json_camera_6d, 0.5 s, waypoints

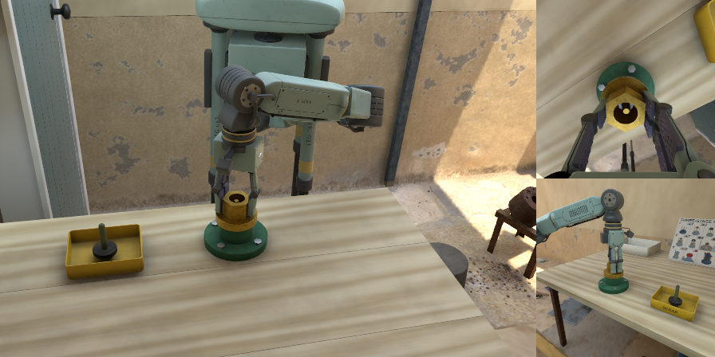R -62 49 1099, -5 84 53, -95 -21 23, 50. Camera 728, 5 -84 -54
{"arm": {"position": [-0.062, 0.049, 1.099], "rotation": [-0.309, 0.494, -0.812, -0.949, -0.210, 0.234], "gripper": 0.050}}

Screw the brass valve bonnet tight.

{"arm": {"position": [-0.062, 0.049, 1.099], "rotation": [-0.987, 0.034, -0.155, -0.148, -0.538, 0.830], "gripper": 0.040}}
